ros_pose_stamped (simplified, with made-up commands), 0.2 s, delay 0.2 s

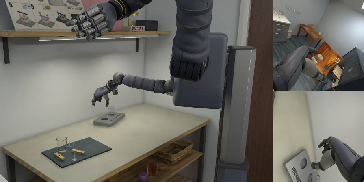R 625 -434 137, 18 -38 -91, 95 32 5, 41, tips 15 8 124, 15 85 125, 6 44 74, -10 40 66, -21 39 60. L 365 414 614, 77 50 -39, 55 -83 3, 96, tips 15 12 123, 21 -106 124, 4 -106 125, -13 -107 122, -28 -104 102. Base. Camera 23 1093 609, 23 -95 -23, -97 -24 1
right_pose: {position: {x: 0.6251, y: -0.4338, z: 0.1370}, orientation: {x: 0.575, y: 0.789, z: -0.105, w: 0.188}}
right_gripper: {position: 0.0413}
right_thumb: {thumb_x: 0.0151, thumb_y: 0.0078, thumb_z: 0.1243}
right_index: {index_x: 0.0147, index_y: 0.0846, index_z: 0.1253}
right_middle: {middle_x: 0.0063, middle_y: 0.0435, middle_z: 0.0739}
right_ring: {ring_x: -0.0100, ring_y: 0.0401, ring_z: 0.0660}
right_little: {little_x: -0.0214, little_y: 0.0393, little_z: 0.0599}
left_pose: {position: {x: 0.3648, y: 0.4140, z: 0.6143}, orientation: {x: -0.796, y: -0.247, z: -0.533, w: 0.148}}
left_gripper: {position: 0.0960}
left_thumb: {thumb_x: 0.0150, thumb_y: 0.0120, thumb_z: 0.1231}
left_index: {index_x: 0.0211, index_y: -0.1056, index_z: 0.1242}
left_middle: {middle_x: 0.0040, middle_y: -0.1062, middle_z: 0.1253}
left_ring: {ring_x: -0.0126, ring_y: -0.1069, ring_z: 0.1215}
left_little: {little_x: -0.0281, little_y: -0.1044, little_z: 0.1022}
base: {forward: 0.0000, left: 0.0000, turn_left: 0.000}

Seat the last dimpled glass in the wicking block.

right_pose: {position: {x: 0.6374, y: -0.3339, z: 0.1474}, orientation: {x: 0.529, y: 0.820, z: -0.094, w: 0.196}}
right_gripper: {position: 0.0408}
right_thumb: {thumb_x: 0.0152, thumb_y: 0.0074, thumb_z: 0.1243}
right_index: {index_x: 0.0147, index_y: 0.0843, index_z: 0.1253}
right_middle: {middle_x: 0.0063, middle_y: 0.0435, middle_z: 0.0741}
right_ring: {ring_x: -0.0100, ring_y: 0.0402, ring_z: 0.0662}
right_little: {little_x: -0.0210, little_y: 0.0394, little_z: 0.0592}
left_pose: {position: {x: 0.3647, y: 0.4144, z: 0.6142}, orientation: {x: -0.796, y: -0.247, z: -0.533, w: 0.148}}
